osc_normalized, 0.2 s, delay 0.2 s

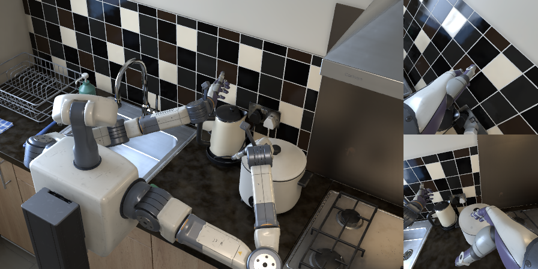R 488 -305 355, 23 67 -70, 94 -33 0, 96, tips 16 -12 123, 21 105 124, 4 106 125, -12 107 122, -28 104 102. L 790 -84 351, 79 -60 -14, -60 -80 0, 0, tips 65 -96 80, 23 -81 104, 5 -84 111, -13 -78 106, -33 -69 91. Base. Camera -747 -861 1479, 67 40 -62, 53 -85 2

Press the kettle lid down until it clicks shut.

[0.000, 0.000, 0.000, 0.000, 0.000, 0.000, -1.00, 0.000, 0.000, 0.000, 0.000, 0.000, 0.000, 0.000, 0.000, 0.000, 0.000, 0.000, 0.000, 0.000, 0.000, 0.000, -0.161, 0.124, 0.056, 0.000, 0.000, 0.000, 1.00, 0.000, 0.000, 0.000, 0.000, 0.000, 0.000, 0.000, 0.000, 0.000, 0.000, 0.000, 0.000, 0.000, 0.000, 0.000, 0.000, 0.000, 0.000]
